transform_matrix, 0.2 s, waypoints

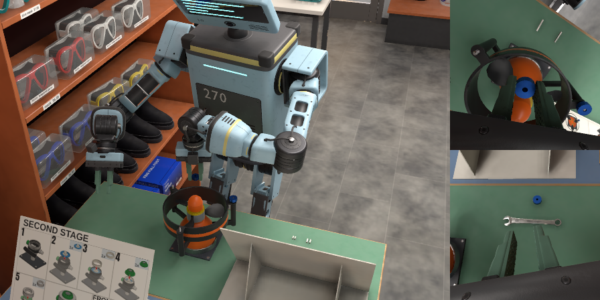R 562 -187 200, 53 27 -81, 44 -90 0, 24. L 373 42 219, -1 0 -100, -46 89 0, 24. Base. Camera 1529 845 1259, -71 -43 -56, -51 86 -1
right matrix: 0.724 0.444 0.528 0.562 0.356 -0.896 0.265 -0.187 0.591 -0.004 -0.807 0.200; gripper: 0.024
left matrix: -0.886 -0.464 -0.007 0.373 -0.464 0.886 0.001 0.042 0.006 0.004 -1.000 0.219; gripper: 0.024
base: 0.000 0.000 0.000

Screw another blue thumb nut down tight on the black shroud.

right matrix: 0.723 0.444 0.529 0.562 0.356 -0.896 0.266 -0.187 0.592 -0.004 -0.806 0.201
left matrix: -0.721 -0.693 -0.001 0.394 -0.693 0.721 0.001 -0.001 0.000 0.001 -1.000 0.211; gripper: 0.000
